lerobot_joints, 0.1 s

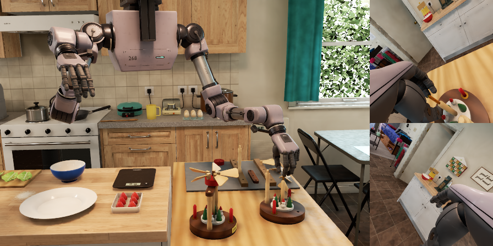R joints 26 24 125 29 -95 8, 549 -320 1351, 25 4 -97, 95 17 26, 96, tips 15 -12 123, 26 105 124, 5 106 125, -16 106 122, -40 102 103. L joints 15 13 82 15 -58 -4, 575 360 1029, 4 0 -100, -100 3 -4, 26, tips 15 -26 124, 22 -68 126, 5 -67 125, -11 -40 66, -27 -38 59. Torso joints 787. Base. Camera 1594 -406 1485, -91 35 -21, 36 93 -2
{"right_j1.pos": 26.3, "right_j2.pos": 23.9, "right_j3.pos": 125.1, "right_j4.pos": 29.3, "right_j5.pos": -95.5, "right_j6.pos": 8.3, "right_grip.pos": 100, "right_thumb_x.pos": 15.0, "right_thumb_y.pos": -12.1, "right_thumb_z.pos": 123.1, "right_index_x.pos": 25.9, "right_index_y.pos": 105.4, "right_index_z.pos": 124.4, "right_middle_x.pos": 5.0, "right_middle_y.pos": 106.3, "right_middle_z.pos": 125.3, "right_ring_x.pos": -16.1, "right_ring_y.pos": 106.2, "right_ring_z.pos": 121.7, "right_little_x.pos": -39.7, "right_little_y.pos": 102.0, "right_little_z.pos": 103.2, "left_j1.pos": 15.0, "left_j2.pos": 13.0, "left_j3.pos": 82.2, "left_j4.pos": 15.5, "left_j5.pos": -58.4, "left_j6.pos": -4.2, "left_grip.pos": 27, "left_thumb_x.pos": 15.0, "left_thumb_y.pos": -26.1, "left_thumb_z.pos": 123.9, "left_index_x.pos": 22.3, "left_index_y.pos": -67.6, "left_index_z.pos": 125.7, "left_middle_x.pos": 5.0, "left_middle_y.pos": -67.3, "left_middle_z.pos": 124.9, "left_ring_x.pos": -11.3, "left_ring_y.pos": -40.3, "left_ring_z.pos": 66.1, "left_little_x.pos": -27.1, "left_little_y.pos": -37.7, "left_little_z.pos": 59.2, "t1.pos": 786.7, "forward.pos": 0.0, "left.pos": 0.0, "turn_left.pos": 0.0}

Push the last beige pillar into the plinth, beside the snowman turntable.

{"right_j1.pos": 26.3, "right_j2.pos": 23.9, "right_j3.pos": 125.1, "right_j4.pos": 29.2, "right_j5.pos": -95.5, "right_j6.pos": 8.3, "right_grip.pos": 100, "right_thumb_x.pos": 15.0, "right_thumb_y.pos": -12.0, "right_thumb_z.pos": 123.1, "right_index_x.pos": 25.9, "right_index_y.pos": 105.4, "right_index_z.pos": 124.4, "right_middle_x.pos": 5.0, "right_middle_y.pos": 106.3, "right_middle_z.pos": 125.3, "right_ring_x.pos": -16.1, "right_ring_y.pos": 106.2, "right_ring_z.pos": 121.8, "right_little_x.pos": -39.7, "right_little_y.pos": 102.0, "right_little_z.pos": 103.2, "left_j1.pos": 15.0, "left_j2.pos": 13.9, "left_j3.pos": 87.3, "left_j4.pos": 15.8, "left_j5.pos": -63.5, "left_j6.pos": -2.7, "left_grip.pos": 28, "left_thumb_x.pos": 14.9, "left_thumb_y.pos": -26.0, "left_thumb_z.pos": 123.9, "left_index_x.pos": 22.3, "left_index_y.pos": -67.5, "left_index_z.pos": 125.7, "left_middle_x.pos": 5.0, "left_middle_y.pos": -68.0, "left_middle_z.pos": 125.0, "left_ring_x.pos": -11.6, "left_ring_y.pos": -40.8, "left_ring_z.pos": 65.7, "left_little_x.pos": -27.1, "left_little_y.pos": -37.7, "left_little_z.pos": 59.1, "t1.pos": 786.7, "forward.pos": 0.0, "left.pos": 0.0, "turn_left.pos": 0.0}
